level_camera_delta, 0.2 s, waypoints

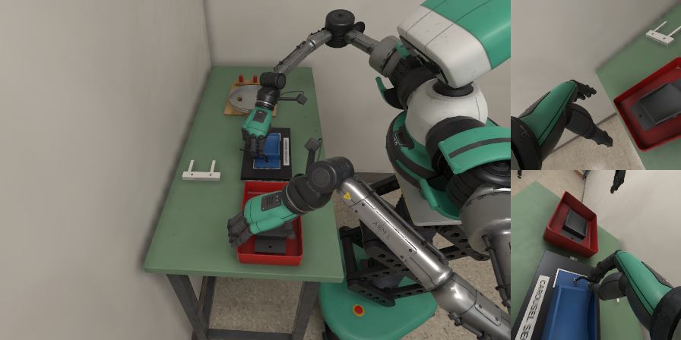R -1 624 703, -10 99 -8, -37 -12 -92, 0, tips 16 38 124, 25 52 126, 7 53 125, -10 43 56, -22 42 51. L 8 527 344, 0 100 0, 100 0 -8, 96, tips 15 10 124, 21 -102 125, 4 -104 125, -12 -104 121, -28 -102 104. Base. Camera 695, -1 71 71, 100 2 0

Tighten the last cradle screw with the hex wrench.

R503500504500519500500t503517494i497490496m498493496r500500499l500500501 L500500500t500501500i500499500m500501500r500500500l500498500 B500500500
